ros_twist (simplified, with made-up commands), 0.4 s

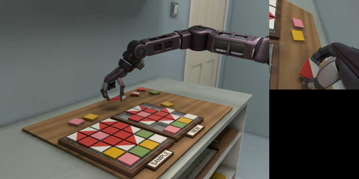R 661 -214 65, -4 -2 -100, 97 26 -4, 36, tips 13 14 104, 20 62 105, 6 62 105, -8 33 49, -18 34 44. Base. Camera 581 711 360, 0 -96 -27, -100 -1 4

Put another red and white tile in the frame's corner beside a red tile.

twist: {linear: {x: -0.059, y: 0.113, z: 0.000}, angular: {x: -0.03, y: 0.09, z: 0.72}}
gripper: {position: 0.021}
thumb: {thumb_x: 0.000, thumb_y: 0.000, thumb_z: 0.000}
index: {index_x: 0.000, index_y: 0.000, index_z: 0.000}
middle: {middle_x: -0.002, middle_y: 0.002, middle_z: 0.002}
ring: {ring_x: -0.002, ring_y: 0.002, ring_z: -0.002}
little: {little_x: 0.000, little_y: 0.000, little_z: 0.000}
cmd_vel: {linear: {x: 0.000, y: 0.000}, angular: {z: 0.000}}
